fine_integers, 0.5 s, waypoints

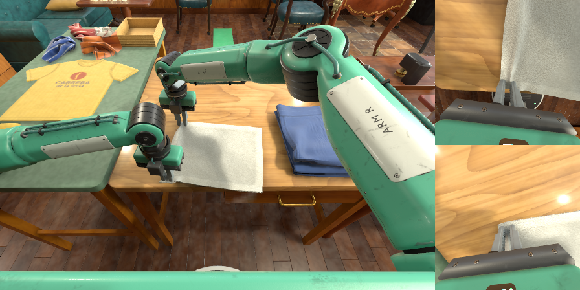R 656 129 796, 0 0 -100, -10 -99 0, 12. L 430 146 796, 0 0 -100, -11 -99 0, 12. Base. Head 0 50. Camera 131 2 1296, 64 0 -77, 0 -100 0
65599,12887,79577,31348,-1642,42,1153,43038,14637,79595,31335,-1717,64,1187,0,0,0,7,8726

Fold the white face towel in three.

65536,12089,79265,31347,-1647,17,454,42916,13931,79376,31326,-1717,48,687,-10,5,-2,9,8726
